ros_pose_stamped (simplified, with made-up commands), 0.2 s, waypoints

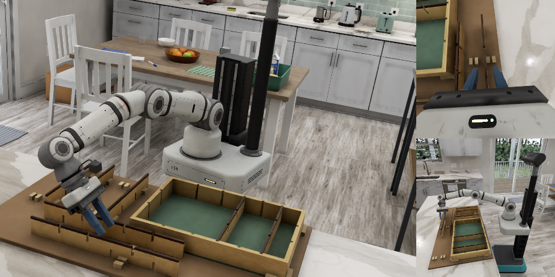R 779 140 104, -13 63 -77, 98 20 0, 34. Base. Camera 1666 880 835, -82 -44 -38, -50 86 11
pose: {position: {x: 0.7790, y: 0.1401, z: 0.1040}, orientation: {x: -0.595, y: -0.728, z: -0.215, w: 0.265}}
gripper: {position: 0.0344}
base: {forward: 0.0000, left: 0.0000, turn_left: 0.000}

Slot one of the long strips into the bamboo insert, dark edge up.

pose: {position: {x: 0.7787, y: 0.1400, z: 0.0722}, orientation: {x: -0.595, y: -0.728, z: -0.215, w: 0.264}}
